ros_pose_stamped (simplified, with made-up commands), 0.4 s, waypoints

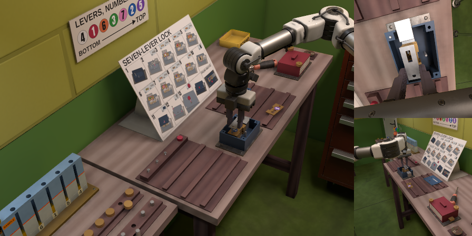R 669 125 63, -1 0 -100, -99 -10 1, 25. Base. Camera 107 1068 882, 52 -61 -59, -78 -63 -4
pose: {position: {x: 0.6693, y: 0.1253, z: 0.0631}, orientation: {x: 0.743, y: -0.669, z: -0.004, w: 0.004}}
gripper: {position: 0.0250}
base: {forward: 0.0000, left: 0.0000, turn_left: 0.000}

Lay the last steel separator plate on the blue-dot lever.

pose: {position: {x: 0.6707, y: 0.1284, z: 0.0611}, orientation: {x: 0.744, y: -0.668, z: -0.003, w: 0.002}}
gripper: {position: 0.0001}
